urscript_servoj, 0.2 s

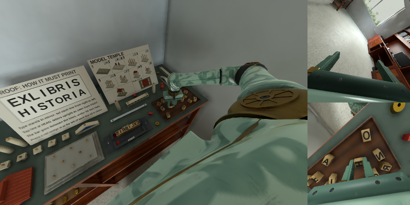R joints 49 71 -69 106 94 -84 -92, 382 -397 828, -2 0 -100, 48 88 -1, 25. L joints -8 -1 17 53 13 -133 66, -32 376 626, -91 34 -25, 11 75 65, 110. Torso joints 351. Base. Head -38 51. Camera 121 -47 1381, 49 -39 -78, -62 -79 0
servoj([0.8470, 1.2471, -1.2104, 1.8434, 1.6333, -1.4676, -1.6034]) # right
rq_move(197) # right
servoj([-0.1412, -0.0107, 0.2900, 0.9195, 0.2287, -2.3226, 1.1512]) # left
rq_move(0) # left
set_torso([0.351])
set_base([0.000, 0.000, 0.0000])
set_head([-0.6632, 0.8927])

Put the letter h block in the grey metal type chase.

servoj([0.8812, 1.2694, -1.1980, 1.8939, 1.6800, -1.5265, -1.5351]) # right
rq_move(218) # right
set_base([0.000, 0.000, -0.0001])
